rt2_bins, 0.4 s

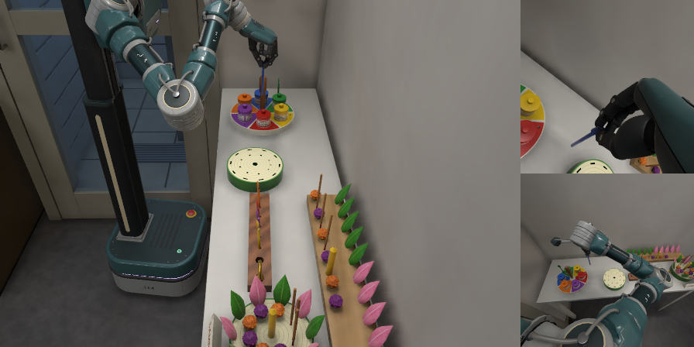R 458 -73 295, 5 2 -100, 98 21 6, 0, tips 15 40 124, 23 55 125, 6 51 125, -10 42 56, -22 42 51. Base. Camera 560 -1229 841, -7 76 -64, 99 10 2

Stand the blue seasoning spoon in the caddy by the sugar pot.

0 112 201 134 131 125 134 254 128 128 128 128 128 128 128 128 128 128 128 128 128 128 128 128 128 128
